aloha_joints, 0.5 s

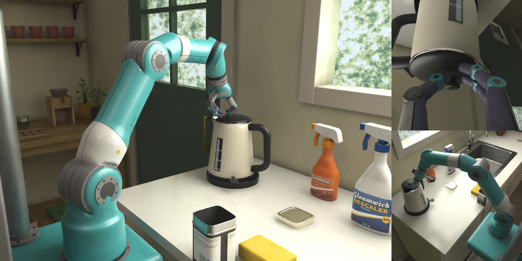R joints -15 29 67 -153 -65 90, 576 172 237, 43 25 -87, -50 87 0, 12, tips 0 -15 122, 10 9 122, -10 13 123. Torso joints 580. Camera -188 -685 477, 59 77 -25, 80 -61 0
[-0.267, 0.503, 1.166, -2.675, -1.139, 1.571, 0.11, 0.000, -0.015, 0.122, 0.010, 0.009, 0.122, -0.010, 0.013, 0.123, 0.580]

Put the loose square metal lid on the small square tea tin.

[-0.248, 0.331, 1.274, -2.688, -1.264, 1.714, 0.93, 0.000, -0.057, 0.122, 0.010, 0.057, 0.123, -0.010, 0.056, 0.124, 0.580]
